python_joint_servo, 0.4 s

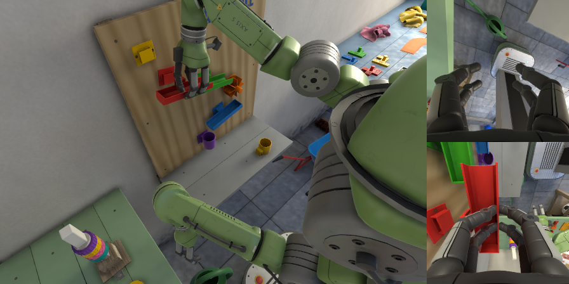R joints -30 36 68 20 120 157 -35, 555 105 1171, 6 17 -98, -100 0 -6, 0, tips 19 -5 145, 18 6 146, -18 6 146, -18 -6 146. L joints 25 -40 62 80 120 148 -156, 308 304 846, -16 -8 -98, 33 -94 2, 60, tips 19 38 146, 18 -38 146, -18 -38 146, -18 38 147. Torso joints 749. Base. Camera 101 379 1559, 52 -39 -76, -65 -76 -5
right.servo_j([-0.515, 0.634, 1.194, 0.342, 2.089, 2.738, -0.609])
right.gripper.move(0.000)
right.move_thumb(0.019, -0.005, 0.145)
right.move_index(0.018, 0.006, 0.146)
right.move_middle(-0.018, 0.006, 0.146)
right.move_ring(-0.018, -0.006, 0.146)
left.servo_j([0.439, -0.701, 1.089, 1.397, 2.100, 2.577, -2.717])
left.gripper.move(0.060)
left.move_thumb(0.019, 0.038, 0.146)
left.move_index(0.018, -0.038, 0.146)
left.move_middle(-0.018, -0.038, 0.146)
left.move_ring(-0.018, 0.038, 0.147)
torso.move(0.749)
base.move(0.000, 0.000, 0.000)

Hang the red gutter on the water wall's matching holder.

right.servo_j([-0.507, 0.776, 1.181, 0.215, 2.107, 2.718, -0.598])
right.move_thumb(0.019, 0.024, 0.124)
right.move_index(0.018, -0.037, 0.110)
right.move_middle(-0.018, -0.036, 0.111)
right.move_ring(-0.018, 0.036, 0.111)
left.servo_j([0.441, -0.694, 1.075, 1.408, 2.094, 2.584, -2.725])
left.move_ring(-0.018, 0.037, 0.147)
